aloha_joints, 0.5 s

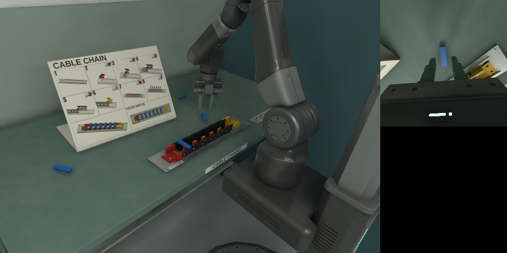R joints 2 37 101 0 42 32, 480 -81 54, 0 0 -100, -57 -82 0, 32. Torso joints 478. Base. Camera -262 686 593, 63 -59 -52, -65 -76 8
[0.041, 0.653, 1.763, 0.006, 0.728, 0.557, 0.29, 0.478, 0.000, 0.000, 0.000]

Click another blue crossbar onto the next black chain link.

[0.038, 0.664, 1.769, 0.006, 0.711, 0.560, 0.29, 0.478, 0.000, 0.000, 0.000]
